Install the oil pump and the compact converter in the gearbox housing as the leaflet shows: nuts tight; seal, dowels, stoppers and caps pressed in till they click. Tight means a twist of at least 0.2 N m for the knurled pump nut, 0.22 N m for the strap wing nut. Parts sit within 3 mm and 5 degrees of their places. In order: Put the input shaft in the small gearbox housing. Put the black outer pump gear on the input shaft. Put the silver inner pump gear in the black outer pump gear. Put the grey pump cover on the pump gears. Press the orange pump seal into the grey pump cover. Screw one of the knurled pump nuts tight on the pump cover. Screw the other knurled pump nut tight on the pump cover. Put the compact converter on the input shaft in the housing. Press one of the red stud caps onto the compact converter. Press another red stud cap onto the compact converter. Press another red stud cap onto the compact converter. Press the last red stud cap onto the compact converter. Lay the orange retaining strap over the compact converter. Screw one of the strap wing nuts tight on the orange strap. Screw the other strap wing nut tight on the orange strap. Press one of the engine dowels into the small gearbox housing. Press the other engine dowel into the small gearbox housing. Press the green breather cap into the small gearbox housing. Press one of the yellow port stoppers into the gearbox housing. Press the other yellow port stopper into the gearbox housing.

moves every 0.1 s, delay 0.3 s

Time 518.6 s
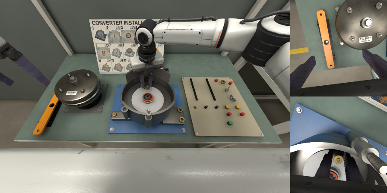C556 R502610340501600501596499529028e568529308 L391577318500600500600500499128e364533252 E500557

R498501509
R499500505500499500500
hold
hold
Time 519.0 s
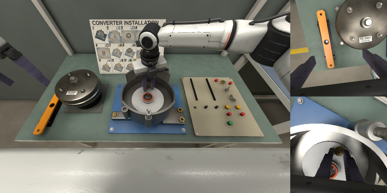C556 R503610337500600500595500532027e571529308 L391577319500600500600500499128e364533252 E500557

R500500501500500500473
hold
R500500500
hold
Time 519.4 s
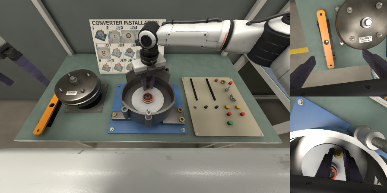C556 R503610338500600500594500533027e570530308 L390577319500600500600500499128e364533252 E500557

hold
hold
R501500500500504500500
R501500500500523499500
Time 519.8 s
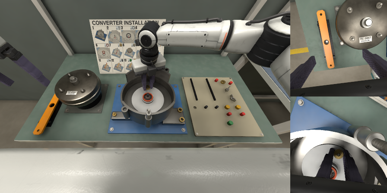C556 R503610339500600499594501533025e570530308 L391577319500600500600500499128e364533252 E500557

R501500500500543499500e498495500
R501500501500552500500
R501500501500552500500
R501500500500540500500
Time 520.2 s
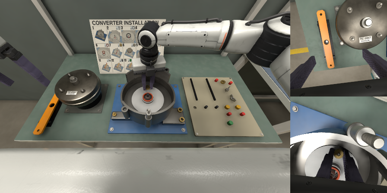C556 R503610338500600499600500510025e570530308 L390577319500600500600500499128e364533252 E500557

R500500500500526500500
R500500500500514500500
hold
hold
